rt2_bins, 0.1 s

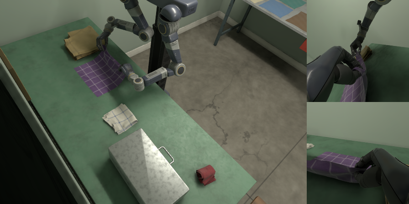R 308 -188 894, 32 61 -72, 93 -4 38, 0, tips 15 47 121, 21 56 125, 4 56 124, -12 53 122, -27 54 109. L 311 79 896, -1 -66 -75, 25 73 -64, 0, tips 14 -49 121, 19 -57 126, 4 -55 125, -13 -50 122, -27 -52 109. Base. Camera 946 981 2041, -44 -40 -80, -76 64 10

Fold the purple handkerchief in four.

0 128 128 128 128 128 127 255 128 128 128 128 128 128 128 128 128 128 128 128 128 128 128 128 128 128 129 128 129 255 128 128 128 128 128 128 128 128 128 128 128 128 128 128 128 128 128 128
